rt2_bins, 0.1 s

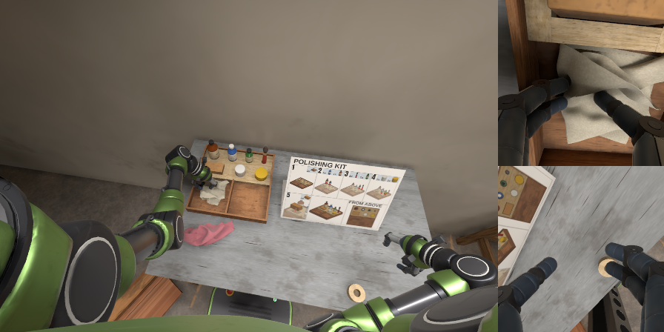R 311 -428 219, 13 -3 -99, -77 -63 -8, 53, tips 0 -36 146, 12 35 147, -12 35 147. L 535 284 34, 0 0 -100, -1 -100 0, 28, tips 0 23 146, 12 -22 147, -12 -22 147. Base. Camera 101 11 977, 52 8 -85, 16 -99 0

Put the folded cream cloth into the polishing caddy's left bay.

0 128 128 128 128 128 128 147 128 128 128 128 128 128 128 128 128 128 128 127 128 128 128 198 128 128 128 128 128 128 128 128 128 128 128 128
